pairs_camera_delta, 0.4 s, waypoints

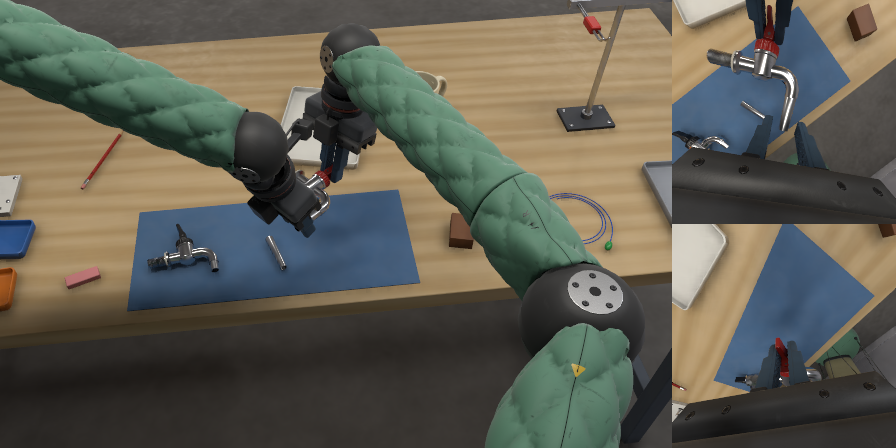R -7 -86 1092, -14 74 65, 77 49 -40, 12. L -58 -4 1015, 22 44 87, 72 53 -45, 32. Camera 891, -2 -67 -74

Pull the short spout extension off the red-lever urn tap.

R: position x=+0 y=+0 z=-1 rotation rx=-0.1 ry=-0.1 rz=+0.1 grip=-12 | L: position x=+1 y=+4 z=+8 rotation rx=+0.1 ry=+0.1 rz=-0.1
